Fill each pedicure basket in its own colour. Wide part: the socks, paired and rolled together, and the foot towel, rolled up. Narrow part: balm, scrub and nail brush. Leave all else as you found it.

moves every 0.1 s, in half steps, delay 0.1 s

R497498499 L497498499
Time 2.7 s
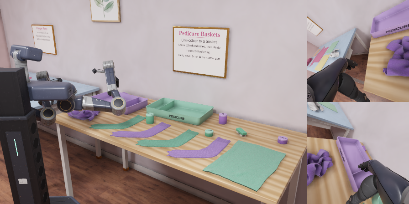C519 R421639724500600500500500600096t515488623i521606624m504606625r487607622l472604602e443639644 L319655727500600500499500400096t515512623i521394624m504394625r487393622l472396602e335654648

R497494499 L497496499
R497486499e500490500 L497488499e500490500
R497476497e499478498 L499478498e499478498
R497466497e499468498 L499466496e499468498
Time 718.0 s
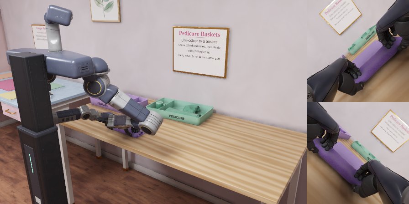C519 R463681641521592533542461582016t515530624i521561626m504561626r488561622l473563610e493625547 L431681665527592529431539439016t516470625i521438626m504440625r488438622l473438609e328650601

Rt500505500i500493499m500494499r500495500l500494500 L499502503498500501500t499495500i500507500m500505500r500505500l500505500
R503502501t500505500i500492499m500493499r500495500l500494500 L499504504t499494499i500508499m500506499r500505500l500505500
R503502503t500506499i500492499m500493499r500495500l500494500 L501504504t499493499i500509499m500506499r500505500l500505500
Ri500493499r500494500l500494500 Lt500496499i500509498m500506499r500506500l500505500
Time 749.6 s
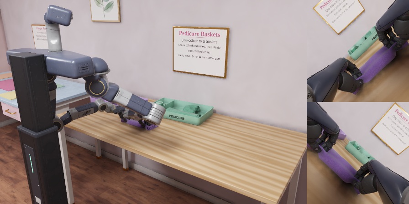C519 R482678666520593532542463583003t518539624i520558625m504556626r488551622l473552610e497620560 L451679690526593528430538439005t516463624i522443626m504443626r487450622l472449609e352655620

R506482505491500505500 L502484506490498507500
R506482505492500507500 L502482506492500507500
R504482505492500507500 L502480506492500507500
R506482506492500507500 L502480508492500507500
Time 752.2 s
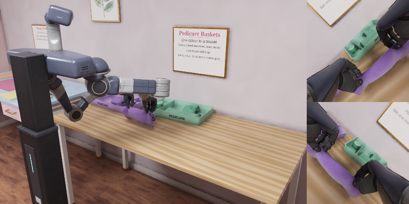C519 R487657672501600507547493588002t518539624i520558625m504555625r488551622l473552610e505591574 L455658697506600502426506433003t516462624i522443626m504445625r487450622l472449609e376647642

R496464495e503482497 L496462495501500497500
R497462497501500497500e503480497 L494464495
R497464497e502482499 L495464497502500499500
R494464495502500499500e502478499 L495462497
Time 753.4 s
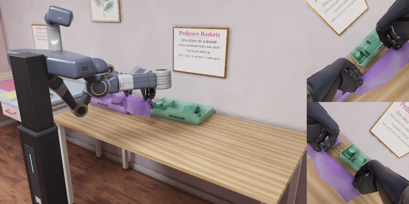C519 R486636671503599510546489588002t518539624i520558625m504555626r488551622l473552610e507580571 L454636696509599505426510434003t516462624i522443626m504445625r487450622l472449609e382642648

R497492499 L497492499
hold
R497498499
L497498499
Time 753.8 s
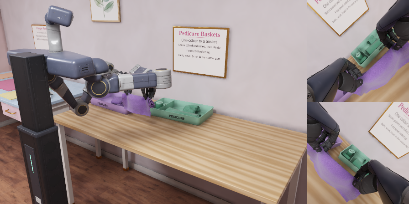C519 R486634671503599510547489588002t518539624i520558625m504555626r488551622l473552610e507579571 L454634695509599505426510434003t516462624i522443626m504445625r487450622l472449609e383641649

hold
hold
B502502501
B508509502
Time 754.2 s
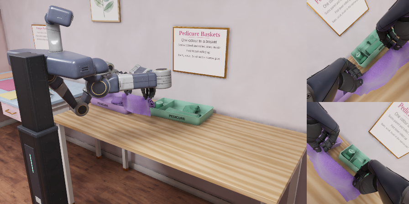C519 R486634671503599510546489588002t518539624i520558625m504555626r488551622l473552610e507579571 L454634695509599505426510434003t516462624i522443626m504445625r487450622l472449609e383641649

B515518503
B523526505
B530534507
B535540508
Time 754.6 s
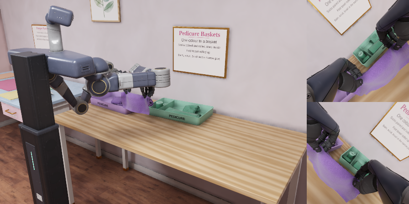C519 R483634680503599511546489588002t518539624i520558625m504555626r488551622l473552610e505579582 L452634704508599506427510433003t516462624i522443626m504445625r487450622l472449609e381641658

B538545509
B541548510
B543549510
B542549510
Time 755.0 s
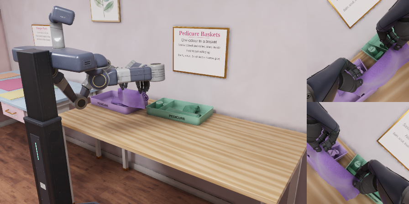C519 R475634708503599510543489590002t518539624i520558625m504555625r488551622l473552610e500579609 L443634732508599506428510431003t516462624i522443626m504445625r487450622l472449609e373641682

B540547510
B538543509
B534538508
B528532507
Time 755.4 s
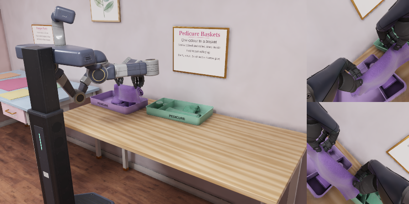C519 R465634738503599510541490591002t518539624i520558625m504555625r488551622l473552610e493579639 L432634760508599506430510429003t516462624i522443626m504445625r487450622l472449609e364641709

B521525505
B514516503
Lt502478491 B506507501
hold
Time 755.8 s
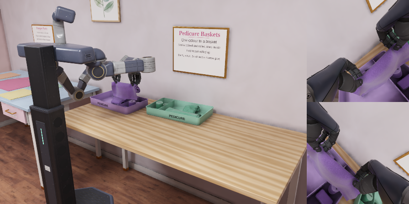C519 R459634754503599510539490591002t518539624i520558625m504555625r488551622l473552610e489579655 L426634776508599506432510428003t516462624i522443626m504445625r487450622l472449609e359641723

hold
hold
hold
hold
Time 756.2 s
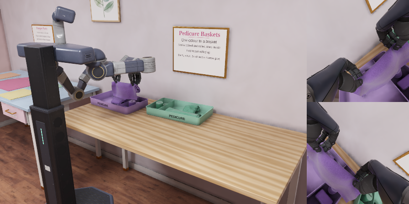C519 R460634753503599511539489591002t518539624i520558625m504555625r488551622l473552610e489579656 L426634775508599506432510428003t516461624i522443626m504445625r487450622l472449609e359641723

hold
hold
hold
hold
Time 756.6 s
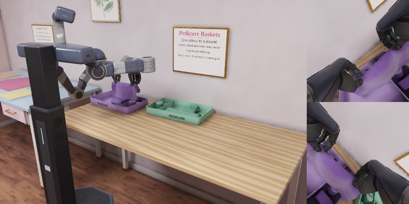C519 R459634754503599510539489591002t518539624i520558625m504555625r488551622l473552610e489579656 L426634776508599506432510428003t516461624i522443626m504445625r487450622l472449609e359641723

hold
hold
hold
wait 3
R489500504 L489498506
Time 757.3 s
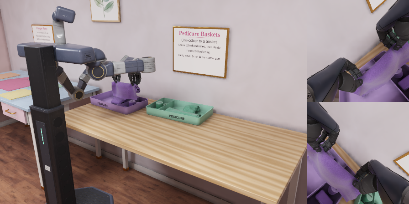C519 R459634754503599510539489591002t518539624i520558625m504555625r488551622l473552610e489579656 L426634776508599506432510428003t516461624i522443626m504445625r487450622l472449609e359641723

R478500511500502500500 L481500512500502500500
R468500519500504500500 L469502522
R459502523 L463502529500504500500
R456502527498504501500e481500546 L459502530500504500500
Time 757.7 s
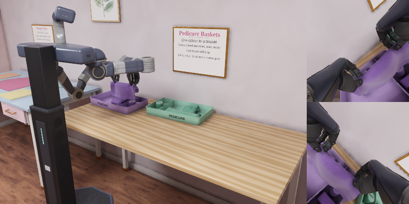C519 R456634756503599511541489591002t518539624i520558625m504555625r488551622l473552610e487580660 L423634778508599506431510428003t516461624i522443626m504445625r487450622l472449609e358641724

R455502525e476496550 L459502530500504500500
R457502524500504500500 L459502530500504500500
R457502524500504500500 L460500527498504501500
R458500526500504500500 L461500529498504501500
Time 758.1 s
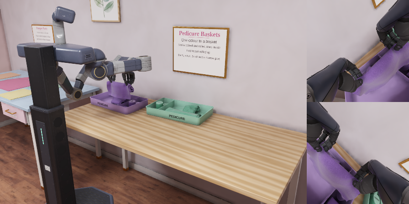C519 R446635762502600510543490590002t518539624i520558625m504555625r488551622l473552610e483580670 L414635785508600506429510430003t516461624i522443626m504445625r487450622l472449609e354642726

R457500524500504500500 L461502529500504500500
R457502524500504500500e468498544 L461502529500504500500
R457502524500504500500 L461502529500504500500
R457502524500504500500 L461500529501504502500
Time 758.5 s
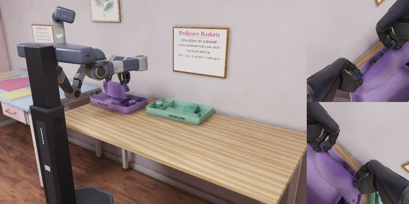C519 R437636768503600509546491589002t518539624i520558625m504555625r488551622l473552610e476581679 L406636792508600504427509433003t516462624i522443626m504445625r487450622l472449609e351642728

R459504523500504500500 L460502527501504502500
R463512522498504501500 L464512526498504501500
R468522519499504503500 L471524522
R478534511497502503500e480516517 L481534514499502503500
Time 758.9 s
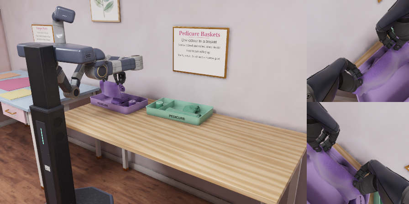C519 R429637773503600508548492587002t517539624i520558625m504555625r488551622l473552610e469582688 L398637798508600504425508435003t516462624i522443626m504445625r487450622l472449609e349641731

R491542505497500503500e487520511 L491542505497502505500
R498540501497500503500e493520504 L497540499497500503500
R501536497e496520501 L501534497497500503500
R501524497499500503500e498512501 L501524497
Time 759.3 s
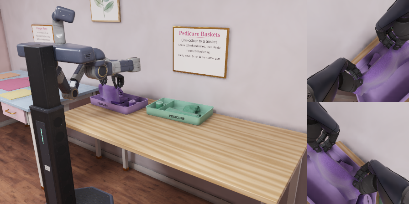C519 R426646775500600506549495587002t517539624i520558625m504555625r488551622l473552610e465586690 L395646800506600501424505435003t516462624i522443626m504445625r487450622l472449609e346643729

R499518496 L501518497
L499508496
hold
R501498497 L499498498
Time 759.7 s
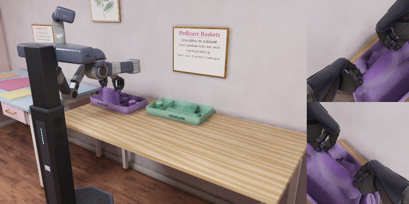C519 R426650775499600505549496587002t517539624i520558625m504555625r488551622l473552610e465588690 L395650800505600500424504435002t516462624i522443626m504445625r487450622l472449609e346644728

hold
hold
hold
hold
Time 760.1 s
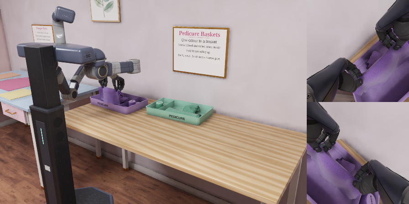C519 R426650775499600505549496587002t517539624i520558625m504555625r488551622l473552610e465588690 L395650800505600500424504435002t516462624i522443626m504445625r487450622l472449609e346644728

hold
R501498497
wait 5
R504500501 L505500503
R511502507498502501500 L509502508498500501500
R515506514 L515504514
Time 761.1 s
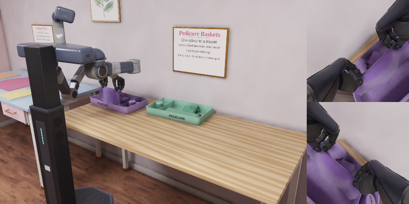C519 R427650776499600505549496587002t517539624i520558625m504555625r488551622l473552610e465588690 L396651801505600500424504436002t516462624i522443626m504445625r487450622l472449609e346644728

R515510514 L518508515
R508518504 L508516506
R495522491 L496522493
R486518481 L486518481
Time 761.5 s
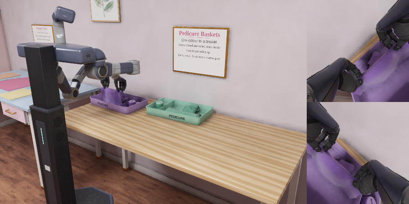C519 R429654778499600504550497587002t517539624i520558625m504555625r488551622l473552610e464590691 L398654803504600499424503435002t516462624i522443626m504445625r487450622l472449609e347642729

R482510476500500500500 L479510475
R481506473e503500497 L479506473499500503500
R481506473498500501500e500500500 L479506475
R479506475e500500500 L481508474
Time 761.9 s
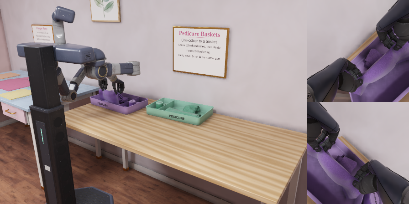C519 R425656773499600504550497587002t517539624i520558625m504555625r488551622l473552610e465591690 L394656799504600499424502435002t516462624i522443626m504445625r487450622l472449609e345646725

R479510475499500503500 L481510474498500501500
R482512476499500503500 L482512476
R483516478 L483514478499500503500
R485520480498500501500 L483520480
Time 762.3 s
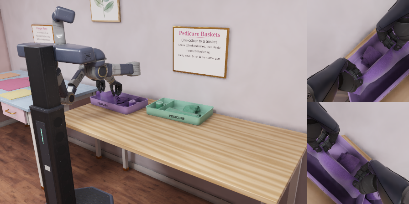C519 R421659768498600503550499587002t517539624i520557625m504555625r488551622l473552610e465592690 L390659794503600498424501435002t516462624i522443626m504445625r487450622l472449609e342648720

R486520481496500501500 L486520481496500501500
R488518483497500503500 L486518483496500501500
R489516487 L489518487499500503500
R495514491 L495514491499500503500
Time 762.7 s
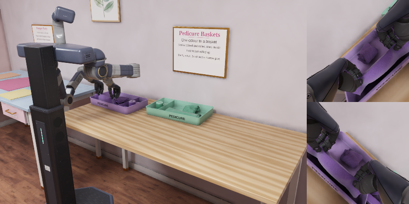C519 R418663765496600501550501587002t517539624i520557625m504555625r488551622l473552610e465595689 L387663790502600496424499435002t516462624i522444626m504445625r487451622l472449609e340651716

R496510493498500501500 L496508493
L496504495
R499500496
hold
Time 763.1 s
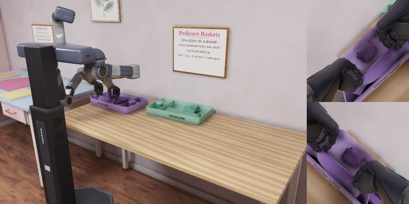C519 R417665764496600500550502587002t517539624i520557625m504555625r488551622l473552610e464597689 L386665789501600496424498435002t516462624i522444626m504445625r487451622l472449609e339651715

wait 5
R502502499499500503500 L502500499499500503500
R503504501497500503500 L503504501497500503500
R503508503495500506500 L505508503495500504500
R504510505494500506500 L506510505494500506500
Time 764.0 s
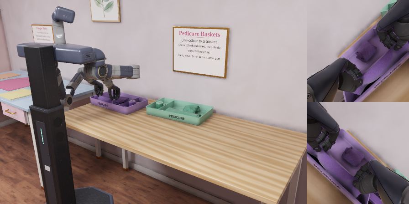C519 R417666764495600499550504587002t517539624i520557625m504555625r488551622l473552610e464597689 L387666790500600494424496435002t516462624i522444626m504445625r487450622l472449609e340651715

R506508506494500506500e497498503 L506508506494502506500
R506504506494500506500 L508506506494500506500
R509502508494500506500 L508504506492500507500
R509502508492500507500 L509502508492500507500
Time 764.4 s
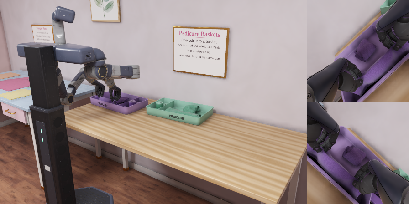C519 R418668766490599494549510586002t517539624i520557625m504555625r488551622l473552610e464597689 L388668791495599489424489436002t516462624i522444626m504445625r487451622l472449609e342649719

R509504508492500507500 L509502510494500506500
R509504508494500506500 L509502508494500506500
R509502508494500506500 L509502508494500506500
R509504508492500507500 L509502508492500507500
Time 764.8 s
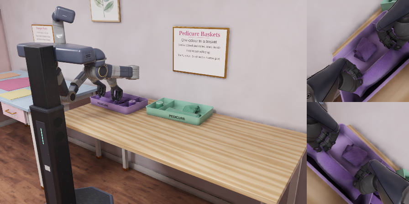C519 R420669768485598488549518585002t517539624i520557625m504555625r488551622l473552610e463598690 L390669793490598483425482437002t516461624i522444626m504446625r487450622l472449609e344646724

R509506510492500507500m500493497 L509506510492500507500
R510508512494500506500 L510508512494500506500l500501500
R511508509494500506500 L510508512494500506500
R511508509494500506500r500499500 L512508511494500506500
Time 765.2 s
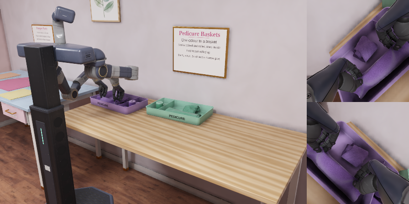C519 R422670770480596482548525584002t517539624i520557625m504555625r488551622l473552610e461599691 L392670796485596477426474438002t516462624i522444626m504446625r487450622l472449609e347643729

R512512511494500506500 L512510511494500506500
R512514513492500507500 L510512512494500506500
R510514512494500506500i500488496 L510514512493500504500
R509514508495500504500 L509514510495500504500
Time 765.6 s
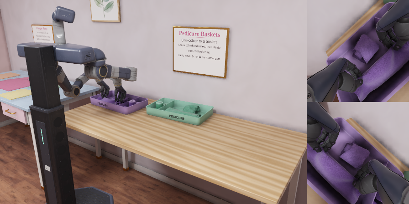C519 R424673773476594476546533583002t517539624i520557625m504555625r488550622l473552610e458601692 L394673798481594472427467440002t516461624i522444626m504446625r487450622l472450609e349639733

R508510506497502503500 L506510506497500503500
R505506503t500522491m501493497l500499500 L503508503499500503500
R502504499500500500500 L503504501
hold
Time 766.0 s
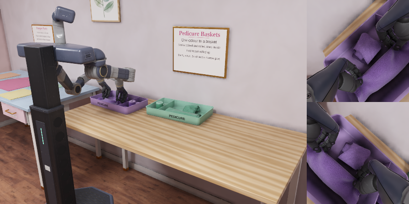C519 R426676775473593474546536581002t517539624i520556625m504555625r488550622l473552610e456603694 L395675800479593469428463441002t516461624i522444626m504446625r487451622l472450609e351636736

Ri500488495
hold
hold
R503500501m500492497 L500502500
R506502505 L503504503502500499500
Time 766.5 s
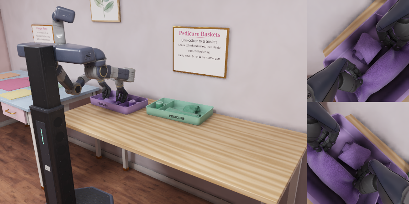C519 R426676775473593474545536581002t518539624i521556625m504555625r488550622l473551610e456603694 L396676800478593469428463441002t516461624i522444626m504446625r487451622l472450609e351636736

R506502505 L504504505
R506502505r500499500 L503504503501500497500
R503500503502498499500t500523490 L503504501t501478491
hold
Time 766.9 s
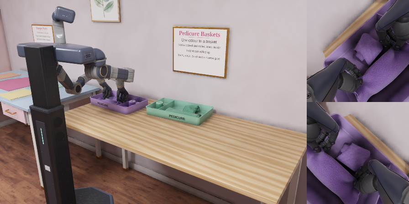C519 R427677776473593474545536581002t518538624i521556625m504554626r488550622l473551610e454603694 L397676802479593470428464440002t516461624i522444626m504446625r487451622l472450609e351635737

hold
hold
R501498497499502498500t500520492i499490496m501494497r500502500l499501500 L498498501t501481492i498513495m500504498r500499500l500498500
R501496497t498507496i499498498m500502498r499509501l500505500 L500496500t500493497i499503498m500497500r500492500l499492501
Rt497493499i500508500m500510499r500513500l499513500 L500496500t499507500i499493499m500490500r500487500l499486501
